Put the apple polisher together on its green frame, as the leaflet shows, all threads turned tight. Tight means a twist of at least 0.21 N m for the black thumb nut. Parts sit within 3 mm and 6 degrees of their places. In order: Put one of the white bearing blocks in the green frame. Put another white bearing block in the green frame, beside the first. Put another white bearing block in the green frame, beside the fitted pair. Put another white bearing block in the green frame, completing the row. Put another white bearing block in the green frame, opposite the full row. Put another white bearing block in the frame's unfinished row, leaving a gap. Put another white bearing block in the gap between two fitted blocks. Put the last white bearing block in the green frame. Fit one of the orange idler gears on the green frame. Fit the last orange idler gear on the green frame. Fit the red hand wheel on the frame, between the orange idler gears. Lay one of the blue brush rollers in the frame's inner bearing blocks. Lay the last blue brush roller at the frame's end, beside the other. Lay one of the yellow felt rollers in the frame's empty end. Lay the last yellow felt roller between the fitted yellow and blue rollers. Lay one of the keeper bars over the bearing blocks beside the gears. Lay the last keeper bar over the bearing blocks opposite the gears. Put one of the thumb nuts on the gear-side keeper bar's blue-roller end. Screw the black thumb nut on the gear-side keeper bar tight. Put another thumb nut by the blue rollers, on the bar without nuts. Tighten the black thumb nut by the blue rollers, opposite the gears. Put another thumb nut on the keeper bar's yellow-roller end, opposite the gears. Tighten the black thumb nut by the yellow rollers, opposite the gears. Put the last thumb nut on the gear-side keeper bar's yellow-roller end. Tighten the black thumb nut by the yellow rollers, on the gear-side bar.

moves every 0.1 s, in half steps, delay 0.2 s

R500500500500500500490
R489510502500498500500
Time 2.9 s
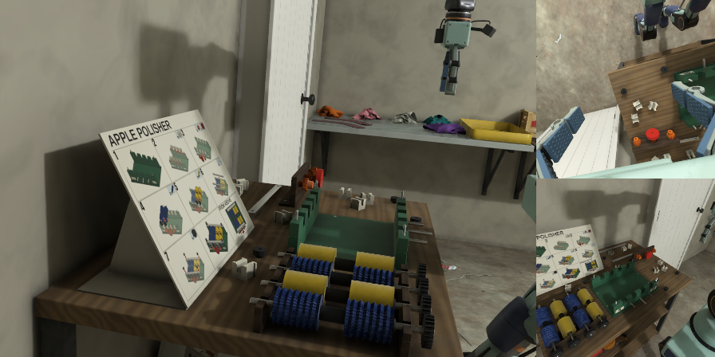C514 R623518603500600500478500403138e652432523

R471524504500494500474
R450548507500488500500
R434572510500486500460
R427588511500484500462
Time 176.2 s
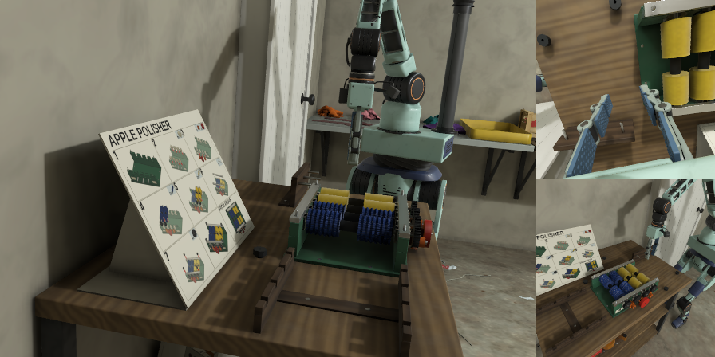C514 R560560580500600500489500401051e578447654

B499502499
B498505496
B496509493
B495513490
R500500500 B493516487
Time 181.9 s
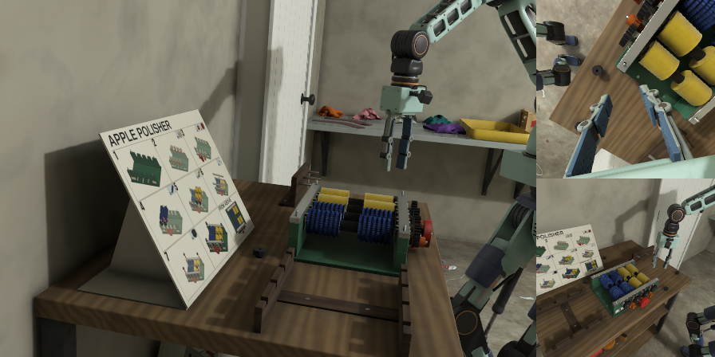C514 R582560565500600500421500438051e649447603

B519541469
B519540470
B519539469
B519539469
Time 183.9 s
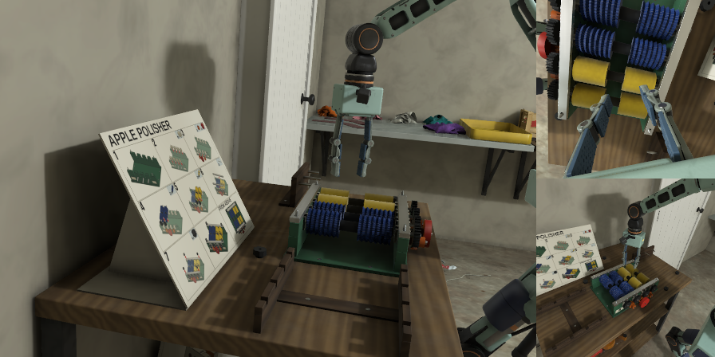C514 R550560538500600500403500476051e627447547

B509520484
B508518486
B507516488
B506514490
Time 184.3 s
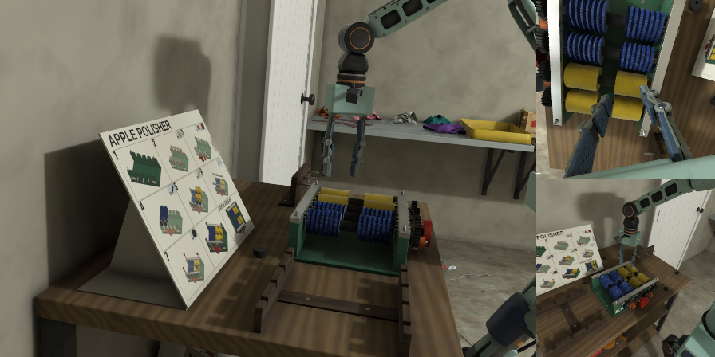C514 R546560536500600500402500480051e623447541

B505512491
B504510493
B503507494
B503505496
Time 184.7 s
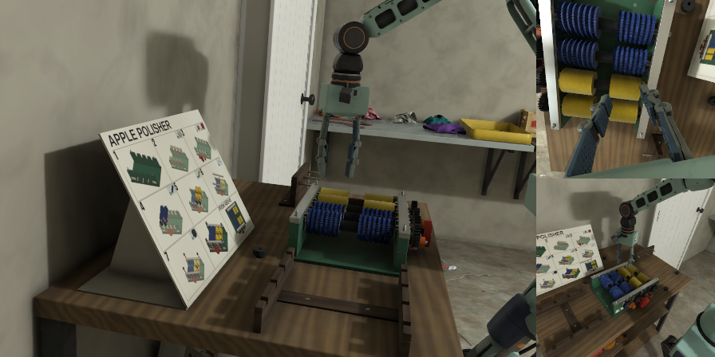C514 R544560535500600500401500483051e621447538

hold
hold
hold
R501482507500494503500
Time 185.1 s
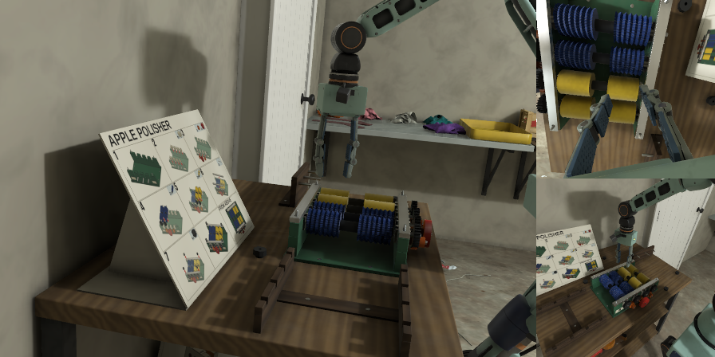C514 R543560535500600500401500484051e620447537

R496472514500484506500
R474492534501460510500
R445526552502436517495
R423544563504424520500
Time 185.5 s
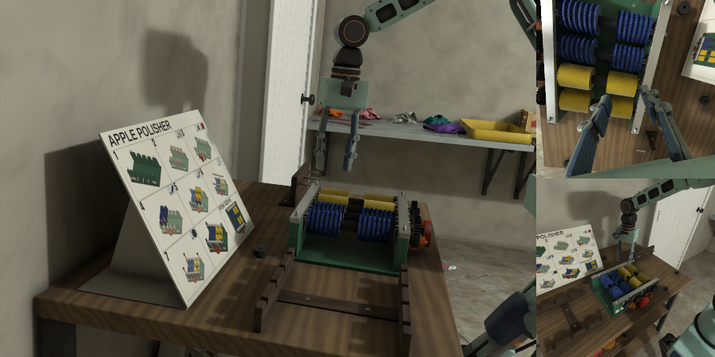C514 R541556539495600500405496469051e622446539

R413540564507420523500
R406540560511418525500e469564570
R400542557515420526500e468572566
R395546548517426525500e460582554
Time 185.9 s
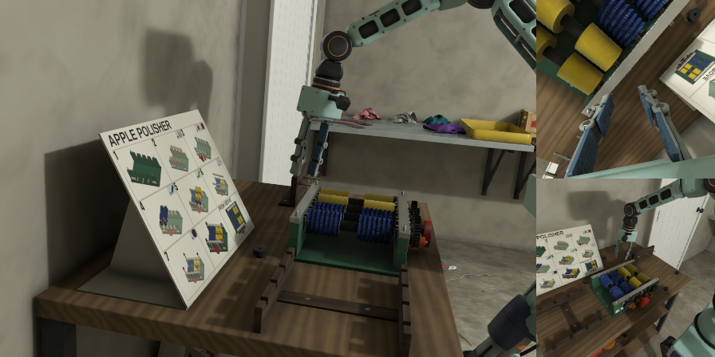C514 R523565552481598498440486421046e615458553

R393548533518432524500e454588541
R393550518520438522500
R399548507519448521500
R418540498515462516500
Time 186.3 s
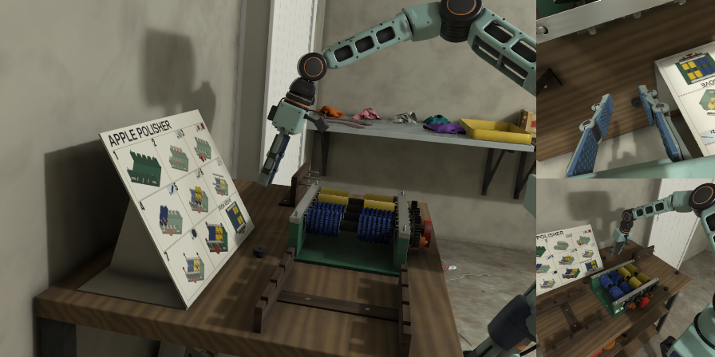C514 R500576560466594496490492401046e605477562

R439528495511474512500
R468514497
R490504498503496503500
hold
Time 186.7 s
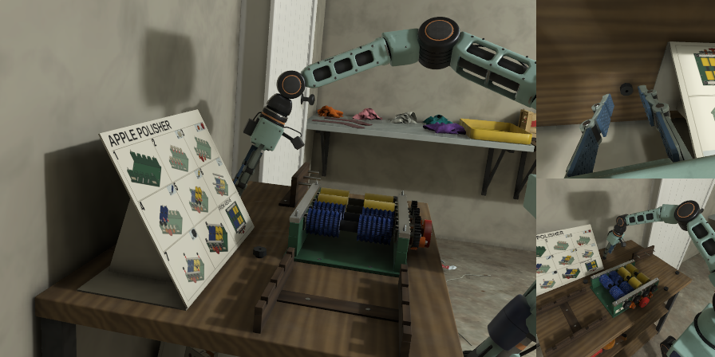C514 R487582560460592495511499401046e598489561

hold
R486524499500480500500
R476548500500462500500
R476558500500468500500
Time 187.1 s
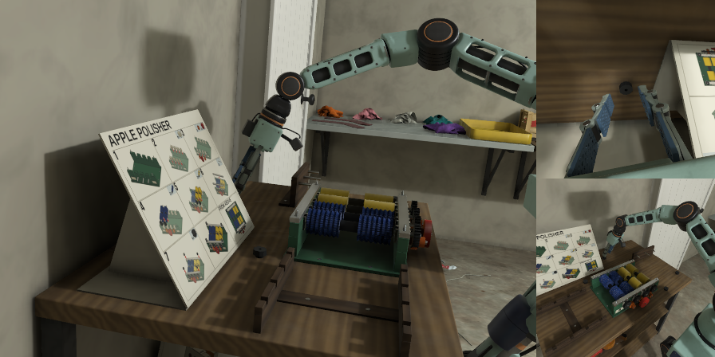C514 R486583560460591493517500401046e597492562

R480544496500482500472
R488522495
R496510498
hold
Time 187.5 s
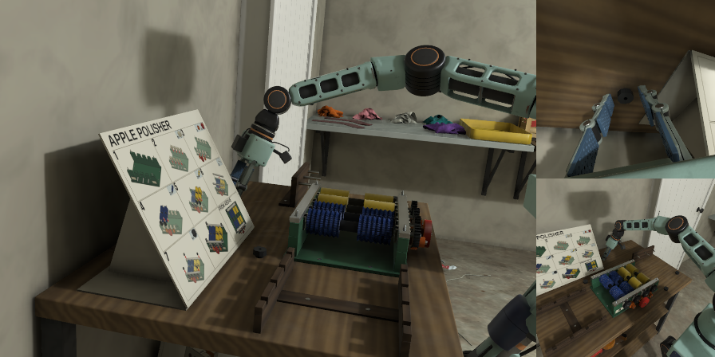C514 R482593560463592486533499406037e592506561

hold
hold
hold
hold
R500474500
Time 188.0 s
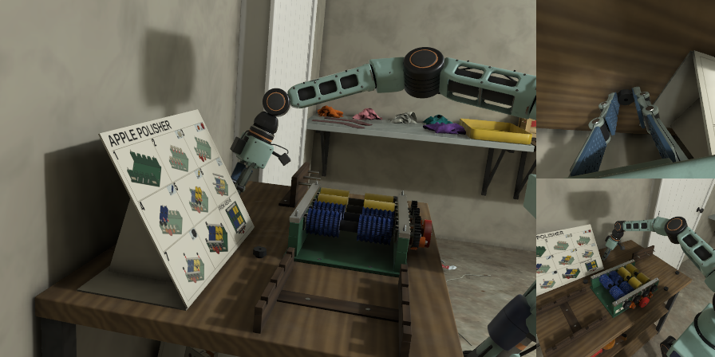C514 R482593560462592487533500406026e593505561

R500444500
R500410500
R500390500e513452497
R504376499500498500500
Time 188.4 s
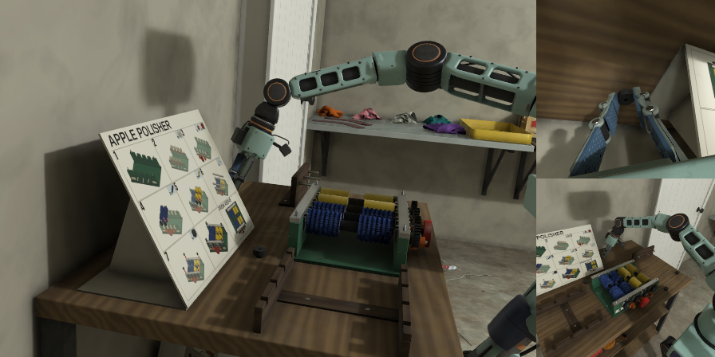C514 R482582560462592487533500406026e594499561

R510372494501492499500
R534386472509474495500
R560408450516454491500
R583440431519438488500
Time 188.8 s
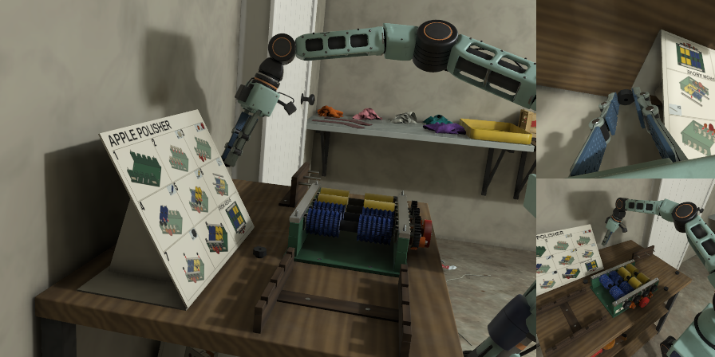C514 R485556557464592486541502409026e598486559

R597470422519426486500e535450503
R605494417517420483500e531464507
R607506416514418482500e524474506
R604516415509418484500
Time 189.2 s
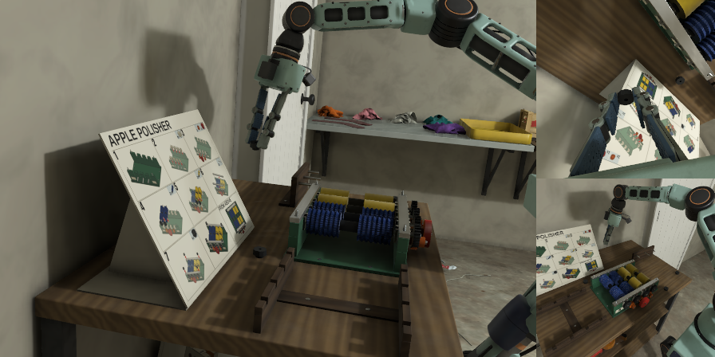C514 R505547541480597486581508442026e606473559

R604520415505418485500
R605520417501418483500
R605520417498418483500e501504507
R606522414494416484500e495514510
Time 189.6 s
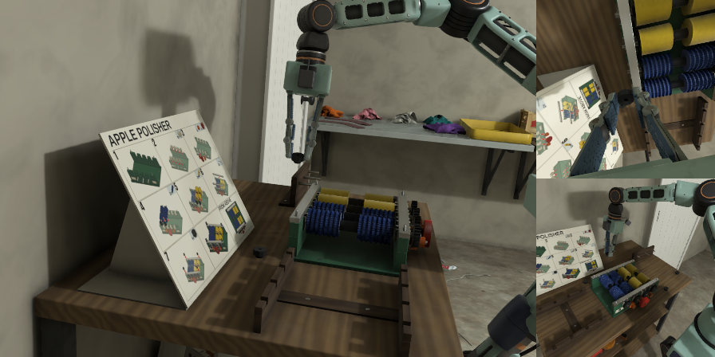C514 R527550523500599485600500499026e610469560

R603522417490418485500
R604524415484418485500
R603526417481422485500
R600532419478424485500e473544508
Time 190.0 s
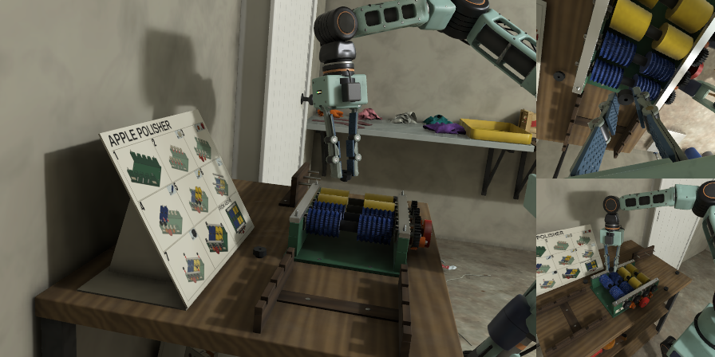C514 R550555505519597485582493557026e609472562

R594538425477430486500e466554506
R568542444482448489500
R539540468488470495500
R519526486492486497500
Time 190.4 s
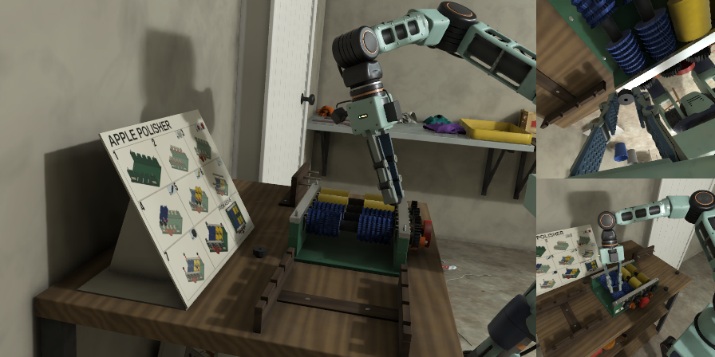C514 R568562490535592486544497590026e603480562

R506510495
hold
R500500500
hold
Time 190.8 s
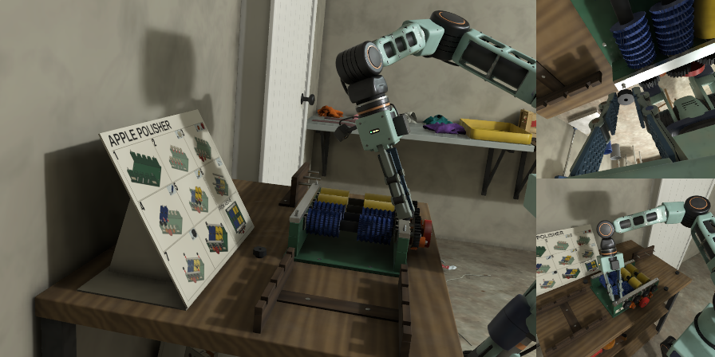C514 R571566488538591484538500592026e602483563

R500504500
R500510500501498501500
R500516500
R500520500
R500514500
